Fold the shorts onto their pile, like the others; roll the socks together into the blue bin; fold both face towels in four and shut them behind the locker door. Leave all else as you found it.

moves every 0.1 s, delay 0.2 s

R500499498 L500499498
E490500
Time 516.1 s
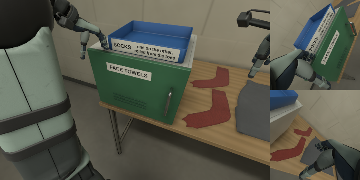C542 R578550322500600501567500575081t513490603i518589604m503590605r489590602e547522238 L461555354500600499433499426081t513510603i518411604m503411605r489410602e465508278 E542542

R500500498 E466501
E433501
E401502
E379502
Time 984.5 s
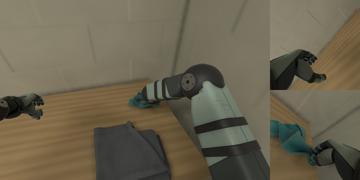C537 R524633387507598518536480591000t514539601i517551606m504551605r489545602e536546308 L402597335493597525526526407050t512492604i517429605m503429605r490428603e395531236 E483537

R491464508505496498500
R491463506505496498500
R491463503505496499500e500488491
R491463500506495499500e503486490
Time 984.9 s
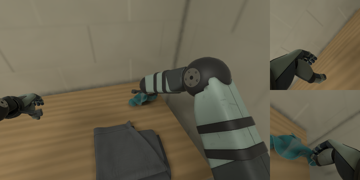C537 R521619391508596525530474592000t514540601i517551606m504551605r489545602e535540305 L402597335493597525526526407050t512492604i517429605m503429605r490428603e395531236 E483537

R491464497506494499500
R490464495506492499500
R489464495507491500500
R488465495507492500500
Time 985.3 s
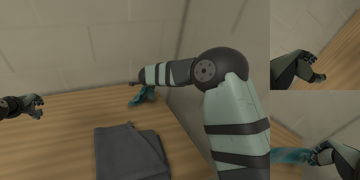C537 R516603391507594534522466591000t514540601i517551606m504551605r489545602e536533299 L402597335493597525526526407050t512492604i517429605m503429605r490428603e395531236 E483537

R486465494507492500500
R485465493507491499500
R484465493507491499500
R483465493506492500500
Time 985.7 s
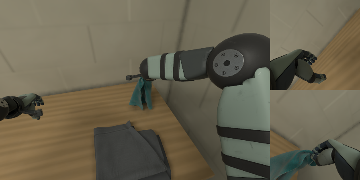C537 R510588389503590544510456589000t515540601i517551606m504551605r489545602e538526292 L402597335493597525526526407050t512492604i517429605m503429605r490428603e395531236 E483537

R482466493506492500500
R482469494506492500500
R484473494506493500500
R487478495505494500500
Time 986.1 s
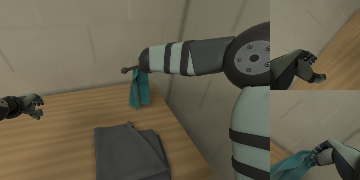C537 R501571387497585553497447585000t515540601i517552606m504551605r489545602e539520284 L402597335493597525526526407050t512492604i517429605m503429605r490428603e395531236 E483537

R491484496503496500500
R496491497m500489495
hold
hold
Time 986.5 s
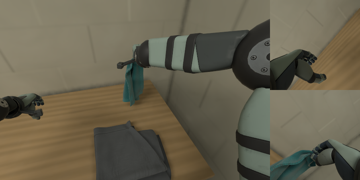C537 R497564385494582557492443582000t515540601i517552606m504551605r489545602e539519282 L402597335493597525526526407050t512492604i517429605m503429605r490428603e395531236 E483537

Rt503526483
Rr500499500
hold
hold
